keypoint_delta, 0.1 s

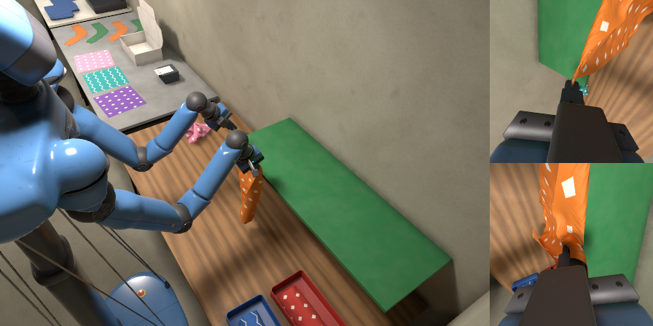R 65 966 896, 33 91 23, 78 -41 47, 6. L -32 890 1069, 55 77 33, -65 64 -40, 2. Base. Camera 1348, 1 72 70, 100 -2 0

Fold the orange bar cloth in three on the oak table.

R500503503507499497499503492 L501500501503498501497504498 B500500500
